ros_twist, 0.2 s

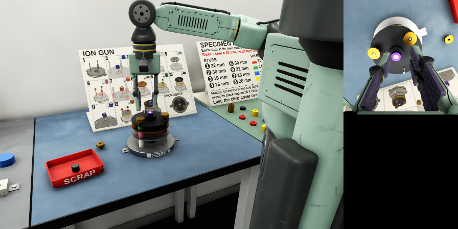R 662 134 151, 0 0 -100, 29 96 0, 33. Base. Camera -15 299 418, 86 -31 -40, -34 -94 1

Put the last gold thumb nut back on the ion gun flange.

twist: {linear: {x: 0.060, y: 0.228, z: 0.001}, angular: {x: 0.00, y: 0.02, z: 2.09}}
gripper: {position: 0.033}
cmd_vel: {linear: {x: 0.000, y: 0.000}, angular: {z: 0.00}}
